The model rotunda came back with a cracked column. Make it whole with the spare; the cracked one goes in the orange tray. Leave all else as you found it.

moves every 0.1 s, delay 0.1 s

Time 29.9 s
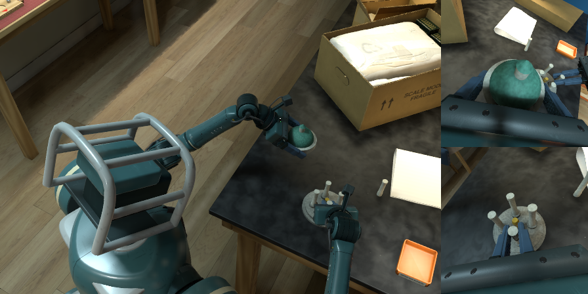C548 R579770436504563578600501494015e556762326 L564747474579560489487499401098e457755471

R501487499
R506480496500501500500
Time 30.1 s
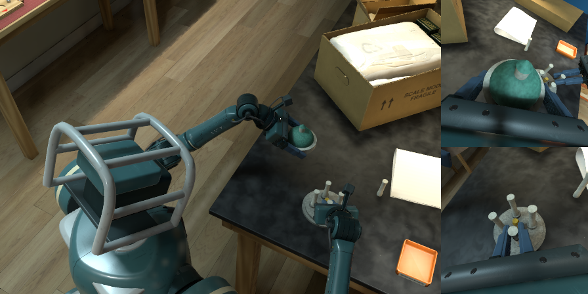C548 R579768436504563578600501494015e556761326 L564747475579560489487499401098e457755471

R514478491500503500500
R527482483500507500500
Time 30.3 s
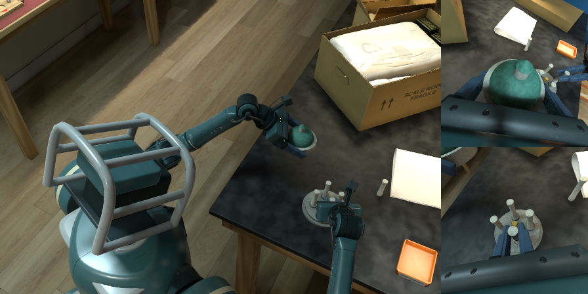C548 R581764435505563578600501493015e557760327 L564747475579560489487499401098e457755471

R539490475500511500500
R545495471501513500500
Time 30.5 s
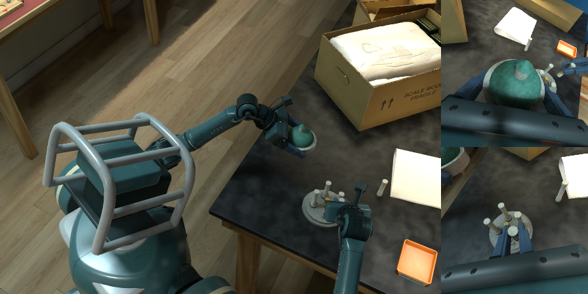C548 R587761431510563577599501487015e558757325 L564747475580560489487499401098e457755471

R547498470500514499500
R547499470500513499500e501496487
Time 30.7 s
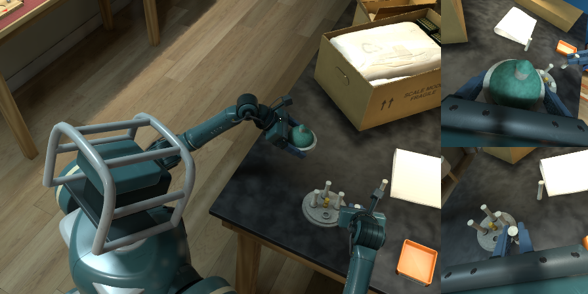C548 R597760424518562576597501477015e559756321 L564747474579560489487499401098e457755471

R547498470500513500500
R546499470500513500500
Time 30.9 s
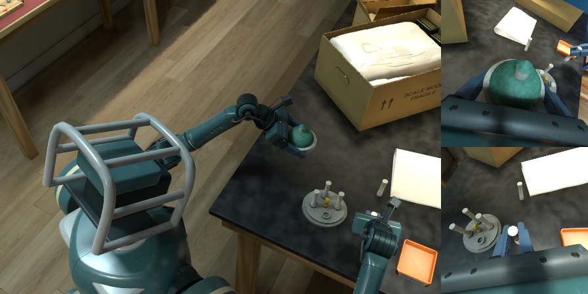C548 R607760418525562574595500468015e559755318 L564747474579560489487499401098e457755471

R547498470500514500500
R546499470500514500500
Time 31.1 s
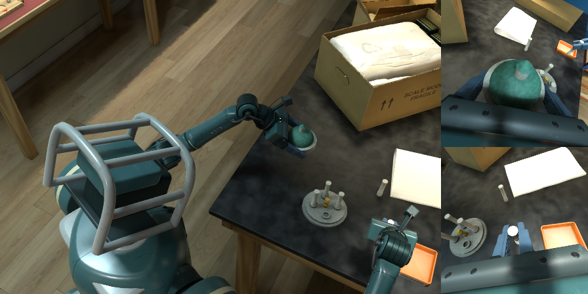C548 R617759411532562571591500458015e560753315 L564747474579560489487499401098e457755471

R544500471500513500500
R536504477500511499500
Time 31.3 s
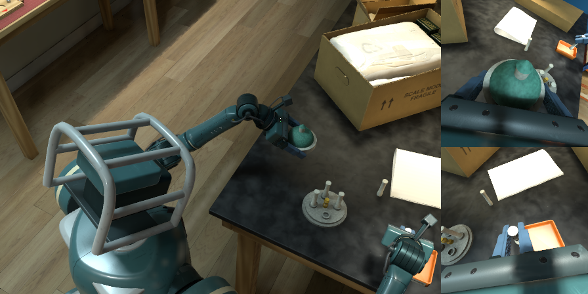C548 R627759405539563567586501449015e560752314 L564747475579560489487499401098e457755471

R526508483499508499500
R516514489499505500500
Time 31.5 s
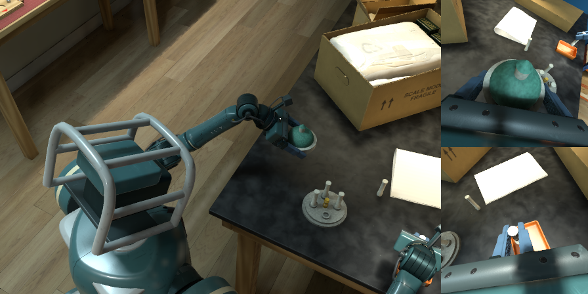C548 R635760400544562564582500443015e561751314 L564747474579560489487499401098e457755471

R508516494500502500500
R503512498
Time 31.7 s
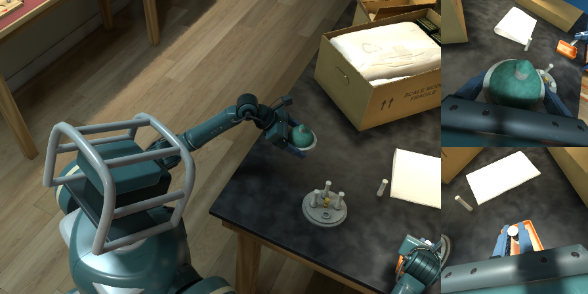C548 R637763398546563563580500441015e561751314 L564747475579560489487499401098e457755471

hold
R500500500
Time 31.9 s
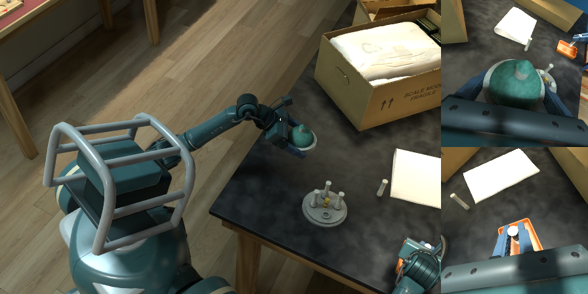C548 R638766398546563563581500441015e560752313 L564747474579560489487499401098e457755471

hold
R500501500
R499508500
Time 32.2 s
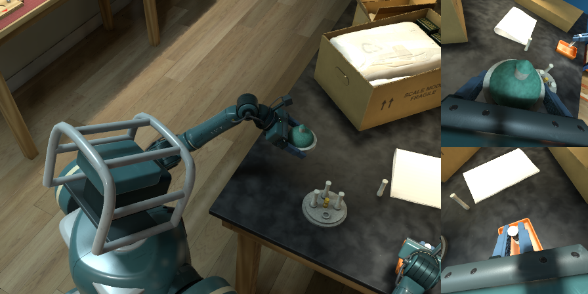C548 R638766398546563563581500441015e560752313 L564747474579560489487499401098e457755471

R499515500
R500517500
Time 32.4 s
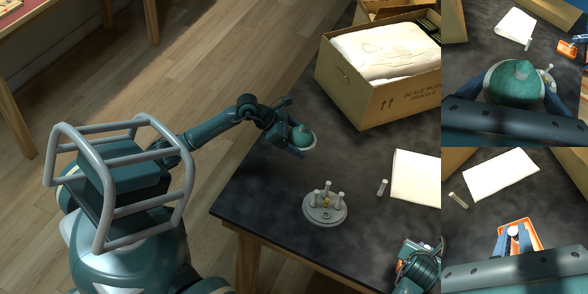C548 R638768398546563563581500441015e560752313 L564747475579560489487499401098e457755471

R500515500
R500510500
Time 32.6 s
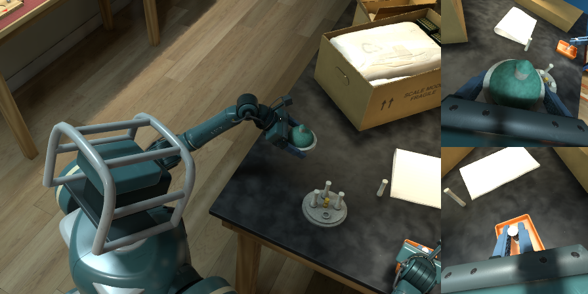C548 R638771398546563563581500441015e559753313 L564747474579560489487499401098e457755471

R500506500500500500517
hold
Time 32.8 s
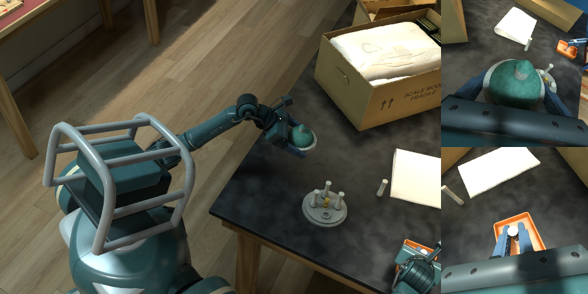C548 R638773398546563563581500441015e559754313 L564747474579560489487499401098e457755471

hold
hold
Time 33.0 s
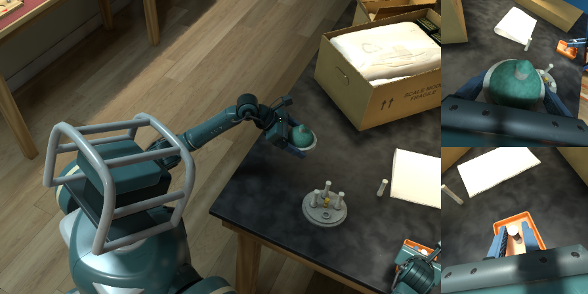C548 R638774398546563563581500441032e559754313 L564747474579560489487499401098e457755471

hold
hold
R496494494
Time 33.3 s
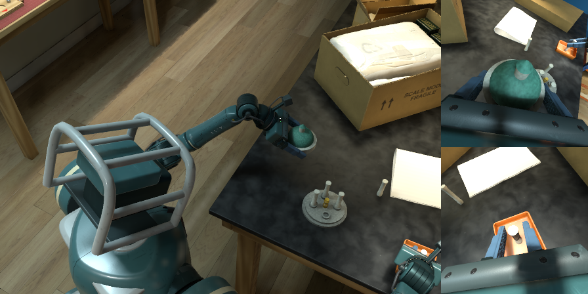C548 R638774398546563563581500441032e559754313 L564747474579560489487499401098e457755471

R491487488
R485480481
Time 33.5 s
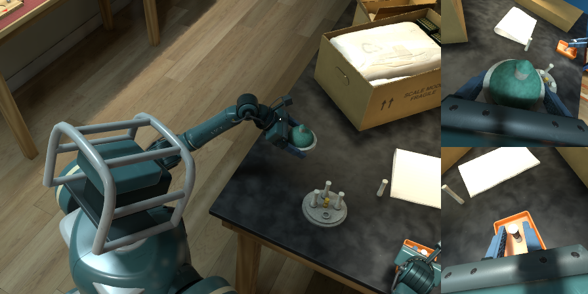C548 R637772396546563563581500441032e559754312 L564747475579560489487499401098e457755471

R481477480e494495474
R481479492500499500500
